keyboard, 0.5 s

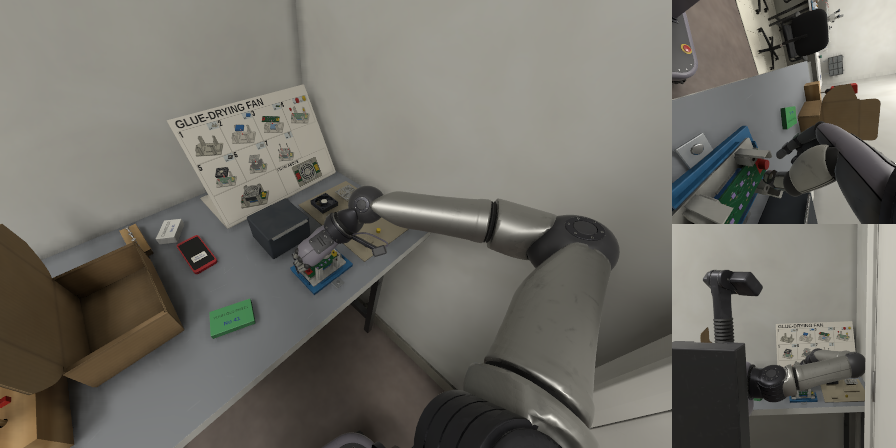R -66 460 343, -34 89 31, -74 -4 -68, 11, tips 12 23 105, 13 56 105, 6 36 60, -8 34 54. Base. Head -27 44. Camera 513, 0 70 72, 100 0 0

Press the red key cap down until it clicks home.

> x11 thumb 0 8 0 index 0 -7 0 middle 0 0 1 ring 0 0 1
